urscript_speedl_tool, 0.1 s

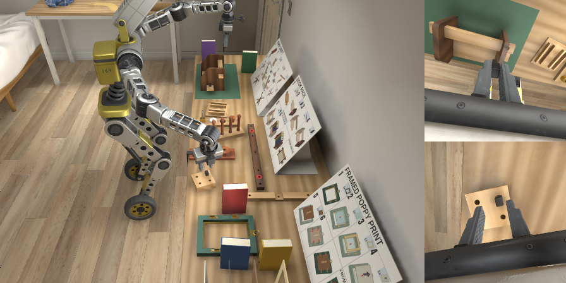R -26 976 993, -9 97 23, 93 0 36, 34. L 75 785 1773, -6 100 -1, 5 -1 -100, 13. Base. Camera 1068, 0 65 76, 100 0 0

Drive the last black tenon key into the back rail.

speedl(in_tool([0.000, 0.000, 0.000, 0.00, 0.00, 0.00]), a=5) # right
rq_move(176) # right
speedl(in_tool([0.000, 0.000, 0.000, 0.00, 0.00, 0.00]), a=5) # left
rq_move(255) # left
set_base([0.000, 0.000, 0.00])
